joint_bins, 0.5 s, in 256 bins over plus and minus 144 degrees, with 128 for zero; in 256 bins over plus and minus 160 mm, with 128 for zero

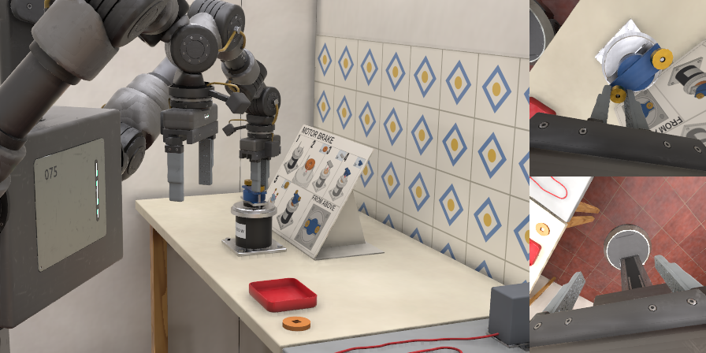R joints 138 -3 -84 108 -73 45 -149, 314 43 336, 0 0 -100, 0 -100 0, 110. L joints 158 46 104 84 17 46 94, 195 798 168, 0 0 -100, 32 95 0, 22. Torso joints 707. Camera 785 -1153 621, -28 94 -21, 96 29 1

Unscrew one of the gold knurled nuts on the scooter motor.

128 128 128 128 128 128 128 255 128 128 128 128 129 127 161 86 128
